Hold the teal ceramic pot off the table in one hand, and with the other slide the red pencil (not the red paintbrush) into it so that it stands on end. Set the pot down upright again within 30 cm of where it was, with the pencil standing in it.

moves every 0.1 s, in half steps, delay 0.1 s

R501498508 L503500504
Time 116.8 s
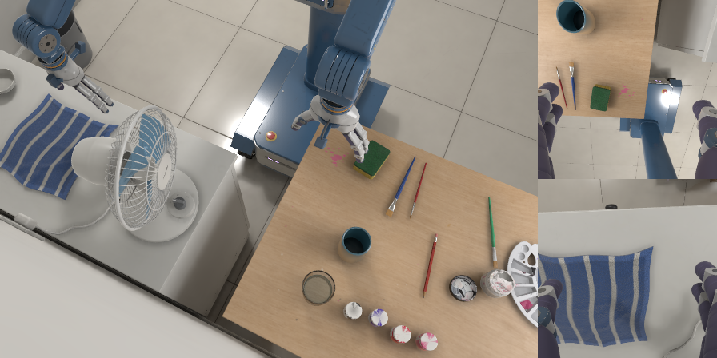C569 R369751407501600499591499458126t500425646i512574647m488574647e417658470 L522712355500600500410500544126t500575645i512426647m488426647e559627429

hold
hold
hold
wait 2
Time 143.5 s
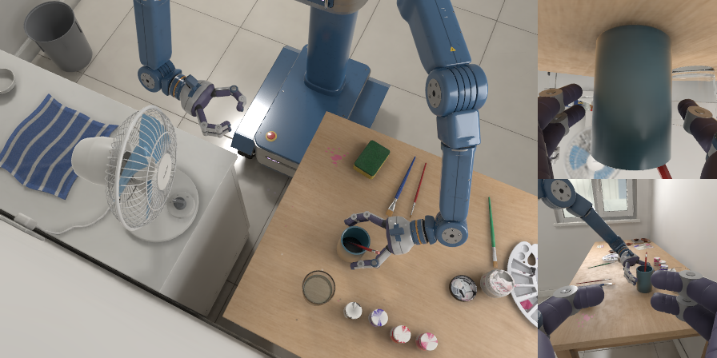C569 R471735380585504447447499415040t500471629i512528631m488528631e440660449 L543783317410544496504499400100t500562646i512445647m488446647e589700382

Lt500498500i500496500
hold
L505494505
L509492507
L519486507
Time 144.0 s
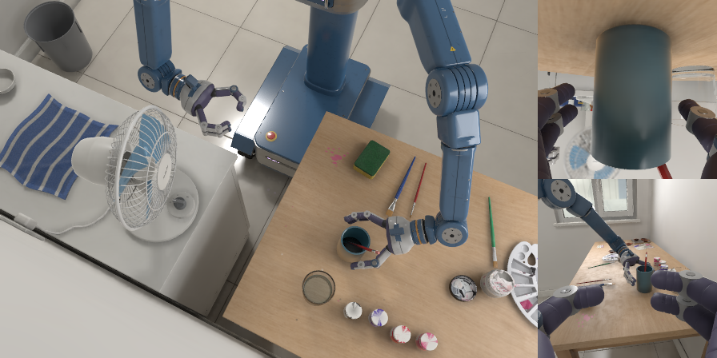C569 R471735380585504447447499415040t500471629i512528631m488528631e440660449 L543783317410544496504499400102t500560646i512441647m488441647e590700382

L534478507
L550472508
L564464507
L574458508
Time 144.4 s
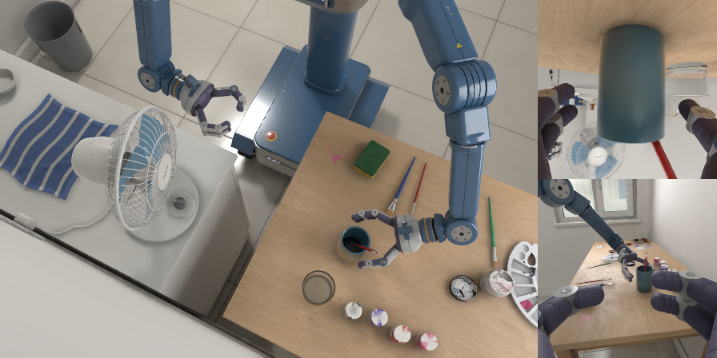C569 R471735380585504447447499415040t500471629i512528631m488528631e440660449 L551779318410544496504498400102t500560646i512441647m488441647e596697384

L576458507
L568462509
L552472509
L532480509
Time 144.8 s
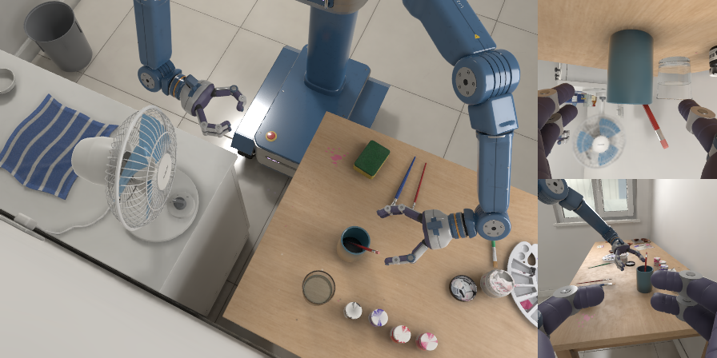C569 R471735380585504447447499415040t500471629i512528631m488528631e440660449 L565771318410544496504498400102t500560646i512441647m488441647e605694387

L515488508
hold
hold
hold
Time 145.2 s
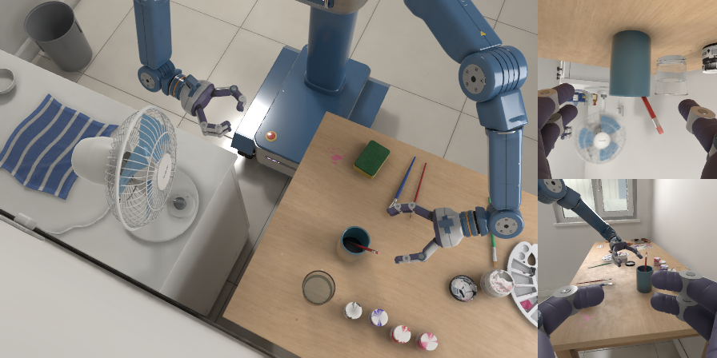C569 R471735380585504447447499415040t500471629i512528631m488528631e440660449 L568770319411544496504498400102t500560646i512441647m488441647e606694387

hold
hold
hold
hold
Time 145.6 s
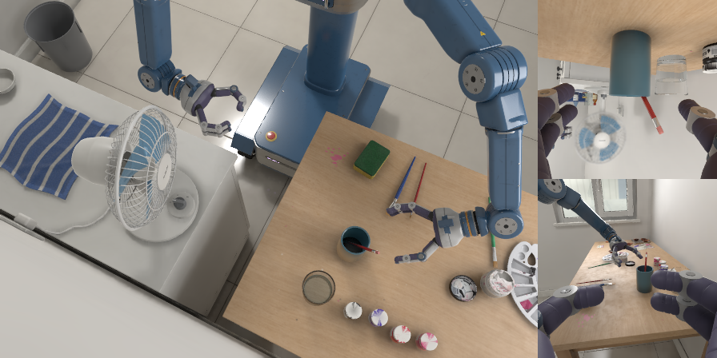C569 R471735380585504447447499415040t500471629i512528631m488528631e440660449 L567770319410544496504498400102t500560646i512441647m488441647e606694387

hold
hold
hold
hold
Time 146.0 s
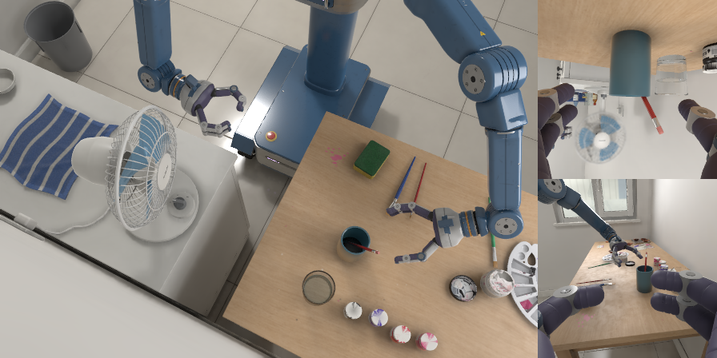C569 R471735380585504447447499415040t500471629i512528631m488528631e440660449 L567770319410544496504498400102t500560646i512441647m488441647e606694387

done
